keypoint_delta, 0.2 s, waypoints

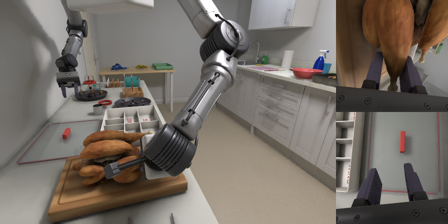R -455 226 833, 27 72 -64, -92 0 -39, 40. L -57 297 413, -34 63 70, -15 -77 62, 30. Base. Camera 393, 0 36 93, 100 1 0

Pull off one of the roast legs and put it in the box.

R500500500 L500499499502507496500496505 B500500500
